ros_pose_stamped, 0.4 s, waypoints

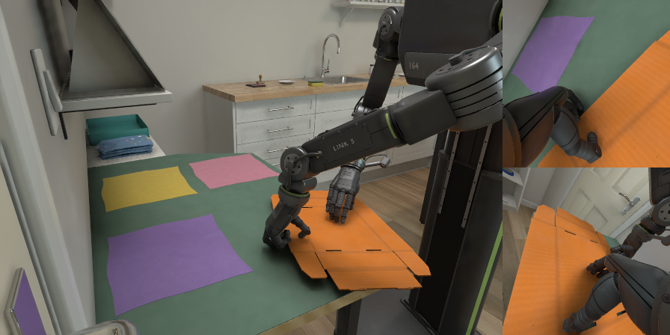R 342 31 15, 8 8 -99, 71 69 11, 81, tips 13 -10 103, 18 89 104, 3 90 105, -10 90 102, -24 88 86. L 530 114 12, -41 9 -91, -89 20 42, 28, tips 13 -12 90, 13 -67 91, 5 -37 62, -8 -33 56, -18 -33 50. Base. Camera 768 672 435, -24 -90 -37, -97 26 -1
right_pose: {position: {x: 0.3424, y: 0.0309, z: 0.0154}, orientation: {x: 0.389, y: 0.920, z: 0.053, w: 0.023}}
right_gripper: {position: 0.0806}
right_thumb: {thumb_x: 0.0127, thumb_y: -0.0097, thumb_z: 0.1027}
right_index: {index_x: 0.0176, index_y: 0.0893, index_z: 0.1041}
right_middle: {middle_x: 0.0033, middle_y: 0.0900, middle_z: 0.1048}
right_ring: {ring_x: -0.0105, ring_y: 0.0898, ring_z: 0.1021}
right_little: {little_x: -0.0237, little_y: 0.0878, little_z: 0.0858}
left_pose: {position: {x: 0.5299, y: 0.1140, z: 0.0118}, orientation: {x: 0.611, y: -0.762, z: -0.168, w: 0.133}}
left_gripper: {position: 0.0276}
left_thumb: {thumb_x: 0.0132, thumb_y: -0.0116, thumb_z: 0.0903}
left_index: {index_x: 0.0132, index_y: -0.0669, index_z: 0.0911}
left_middle: {middle_x: 0.0052, middle_y: -0.0366, middle_z: 0.0624}
left_ring: {ring_x: -0.0083, ring_y: -0.0335, ring_z: 0.0557}
left_little: {little_x: -0.0181, little_y: -0.0327, little_z: 0.0503}
base: {forward: 0.0000, left: 0.0000, turn_left: 0.000}

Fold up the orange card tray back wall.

right_pose: {position: {x: 0.3428, y: 0.0314, z: 0.0134}, orientation: {x: 0.388, y: 0.919, z: 0.057, w: 0.024}}
right_gripper: {position: 0.0804}
right_thumb: {thumb_x: 0.0136, thumb_y: -0.0066, thumb_z: 0.1028}
right_index: {index_x: 0.0173, index_y: 0.0894, index_z: 0.1041}
right_middle: {middle_x: 0.0033, middle_y: 0.0895, middle_z: 0.1046}
right_ring: {ring_x: -0.0105, ring_y: 0.0900, ring_z: 0.1019}
right_little: {little_x: -0.0233, little_y: 0.0874, little_z: 0.0860}
left_pose: {position: {x: 0.5137, y: 0.1125, z: 0.0094}, orientation: {x: 0.614, y: -0.766, z: -0.146, w: 0.117}}
left_gripper: {position: 0.0280}
left_thumb: {thumb_x: 0.0132, thumb_y: -0.0115, thumb_z: 0.0903}
left_index: {index_x: 0.0131, index_y: -0.0676, index_z: 0.0914}
left_middle: {middle_x: 0.0052, middle_y: -0.0367, middle_z: 0.0625}
left_ring: {ring_x: -0.0083, ring_y: -0.0335, ring_z: 0.0549}
left_little: {little_x: -0.0180, little_y: -0.0327, little_z: 0.0505}
base: {forward: -0.0001, left: 0.0001, turn_left: 0.000}
